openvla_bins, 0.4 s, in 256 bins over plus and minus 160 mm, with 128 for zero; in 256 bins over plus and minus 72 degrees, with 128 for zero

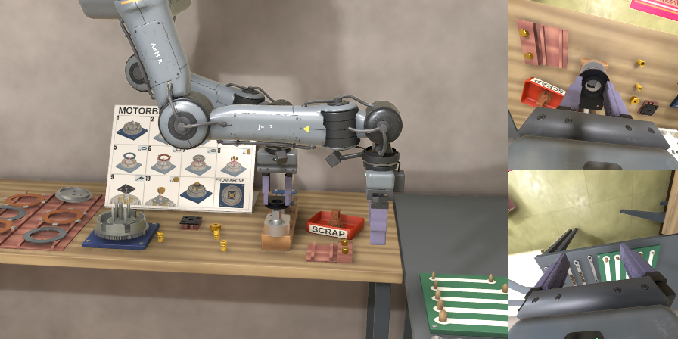R 234 112 1551, 0 96 29, 11 -29 95, 94. L 56 72 1987, 0 96 29, -99 -4 11, 41. Base. Camera 775, 0 -96 -29

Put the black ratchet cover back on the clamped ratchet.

128 128 128 128 128 128 255 127 140 132 128 128 128 85 128 128 128
